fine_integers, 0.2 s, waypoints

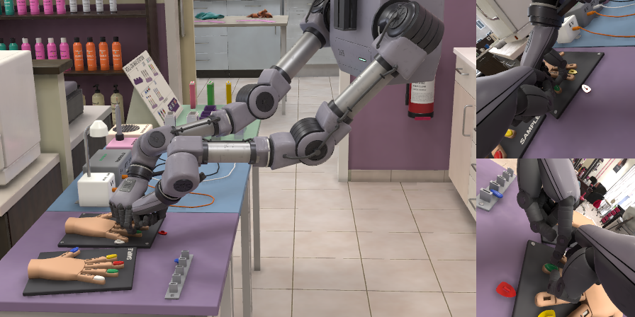R 664 -32 19, 3 6 -100, 68 73 6, 2, tips 15 33 109, 22 56 111, 5 45 63, -12 43 56, -28 40 51. L 620 31 40, -2 -14 -99, -63 77 -9, 0, tips 27 -83 88, 26 -110 121, 5 -41 64, -11 -37 59, -27 -37 55. Base. Camera 890 1659 739, -27 -91 -30, -96 29 -2
66394,-3153,1940,11386,29202,1020,220,1526,3299,10880,2160,5557,11075,500,4480,6300,-1174,4255,5605,-2771,3997,5080,61950,3149,3997,10258,-28910,1836,0,2681,-8325,8773,2643,-10979,12119,500,-4061,6355,-1122,-3748,5889,-2691,-3657,5484,0,0,0

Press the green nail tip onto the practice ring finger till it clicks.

66383,-3165,1910,11389,29204,1017,474,1521,3091,10876,2161,5765,11069,500,4483,6359,-1163,4259,5597,-2728,3919,5138,61944,3145,3979,10258,-28909,1836,0,2692,-8307,8763,2663,-11069,12125,500,-3999,6397,-1109,-3752,5880,-2666,-3664,5476,3,8,-1
